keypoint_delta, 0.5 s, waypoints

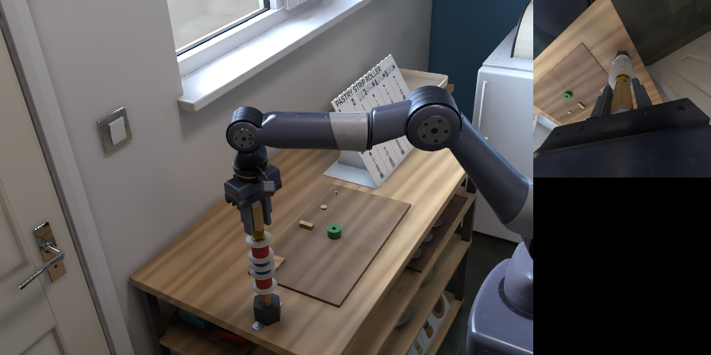R -82 715 972, 0 100 1, -76 0 -65, 37. Base. Camera 984, -5 53 85, 100 9 0

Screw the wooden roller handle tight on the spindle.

R499500500473500476529499524 B500500500
